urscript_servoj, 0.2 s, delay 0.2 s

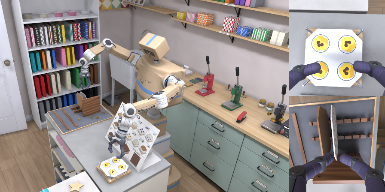R joints 125 25 -135 73 -69 36 -45, 489 -335 1077, 5 0 -100, -100 4 -5, 9, tips 0 -13 146, 0 12 146. L joints 99 34 -114 53 -59 5 -148, 595 418 974, 37 6 -93, 16 -99 0, 49, tips 0 33 130, 0 -32 131. Torso joints 548. Base. Camera 1112 1469 2031, -49 -73 -48, -84 54 5
servoj([2.1904, 0.4323, -2.3630, 1.2681, -1.2042, 0.6294, -0.7780]) # right
rq_move(236) # right
set_thumb([0.000, -0.013, 0.146]) # right
set_index([0.000, 0.012, 0.146]) # right
servoj([1.7282, 0.5913, -1.9834, 0.9259, -1.0347, 0.0901, -2.5745]) # left
rq_move(157) # left
set_thumb([0.000, 0.033, 0.130]) # left
set_index([0.000, -0.032, 0.131]) # left
set_torso([0.548])
set_base([0.000, 0.000, 0.0000])

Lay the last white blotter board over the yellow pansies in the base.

servoj([2.0984, 0.3608, -2.4545, 1.0442, -1.2114, 0.7495, -1.0403]) # right
rq_move(234) # right
set_index([0.000, 0.013, 0.146]) # right
servoj([1.7599, 0.4915, -2.0667, 0.6748, -1.0750, 0.3009, -2.7463]) # left
rq_move(156) # left
set_index([0.000, -0.033, 0.132]) # left
